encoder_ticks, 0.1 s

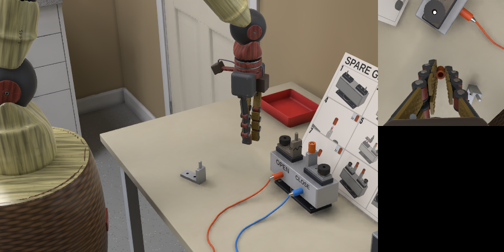R joints -11 17 30 96 0 38 45, 564 105 110, 0 0 -100, -56 -83 0, 13. Torso joints 244. Base. Camera 308 -1228 871, 7 88 -47, 99 -11 -5
1923,2239,2387,3139,2051,2476,2558,13,244,0,0,2048

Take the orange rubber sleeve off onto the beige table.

1923,2275,2408,3127,2051,2430,2701,9,244,0,0,2048
